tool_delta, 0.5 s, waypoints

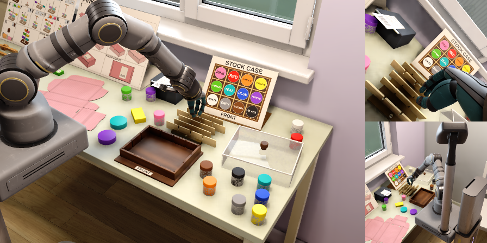R 60 805 1173, -1 100 0, 56 0 83, 9, tips 13 29 104, 18 49 105, 3 51 105. Base. Camera 894, 1 58 81, 100 -2 0

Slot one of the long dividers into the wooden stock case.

R510557538500499499501t500500501i500502501m500499500 B500500500
